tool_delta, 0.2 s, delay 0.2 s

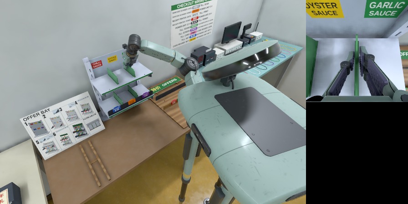R -203 588 1041, -33 83 45, 81 1 59, 12. Base. Camera 983, -3 66 75, 100 5 0

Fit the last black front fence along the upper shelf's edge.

R518503472500500498512 B500500500
